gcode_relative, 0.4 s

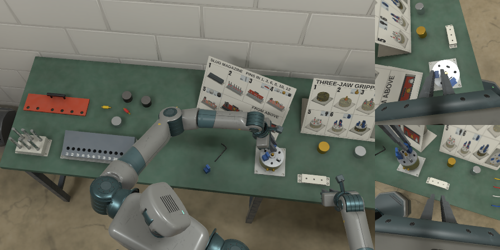R 532 -475 179, 36 22 -91, 50 -87 0, 20. L 644 -201 120, 14 -39 -91, -94 -34 0, 20. Base. Camera -92 -252 1846, 35 23 -91, 46 -89 -5

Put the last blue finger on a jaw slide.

T2 G91 G1 X-3.4 Y11.4 Z27.5
